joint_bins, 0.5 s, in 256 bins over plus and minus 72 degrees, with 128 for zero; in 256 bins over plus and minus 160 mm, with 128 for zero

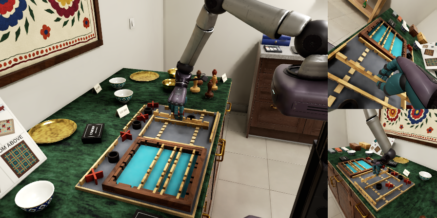R joints 21 73 -10 76 -129 -62 28, 507 -123 84, 0 0 -100, 2 100 0, 3, tips 15 37 124, 23 55 126, 5 55 125, -10 40 59, -21 40 53. Torso joints 891. Base. Camera 256 861 643, 28 -84 -46, -95 -32 -1

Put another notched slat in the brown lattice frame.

123 117 139 151 155 156 137 0 128 128 128 128 128 128 128 128 128 128 129 127 128 129 127 127 128 128 128
